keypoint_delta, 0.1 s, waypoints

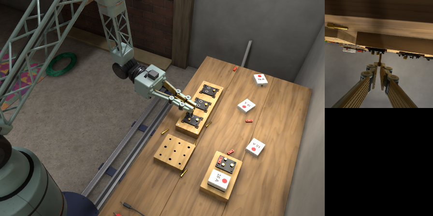R 109 789 701, 80 12 -58, 59 1 81, 9. Base. Camera 886, 0 75 66, 100 0 0

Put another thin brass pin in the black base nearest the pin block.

R502508500503501505493501490 B499500500
